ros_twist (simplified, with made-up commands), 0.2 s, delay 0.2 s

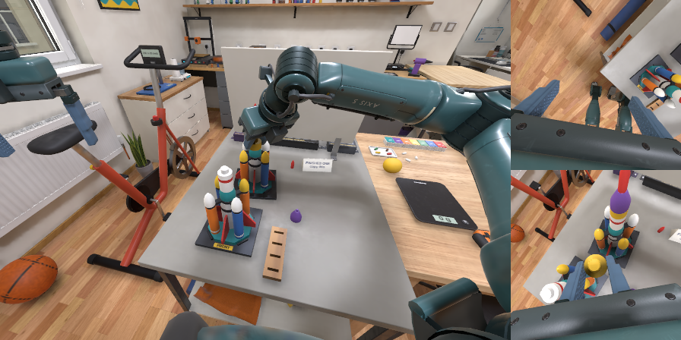R 511 -152 248, 56 13 -82, 23 -97 1, 33. L 486 218 324, 0 0 -100, 0 -100 0, 110. Base. Camera 111 -26 487, 75 -24 -62, -30 -95 0

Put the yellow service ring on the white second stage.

right_twist: {linear: {x: -0.084, y: 0.141, z: -0.002}, angular: {x: 0.00, y: 0.00, z: 0.00}}
right_gripper: {position: 0.000}
left_twist: {linear: {x: 0.000, y: 0.000, z: 0.000}, angular: {x: 0.00, y: 0.00, z: 0.00}}
left_gripper: {position: 0.110}
cmd_vel: {linear: {x: 0.000, y: 0.000}, angular: {z: 0.00}}
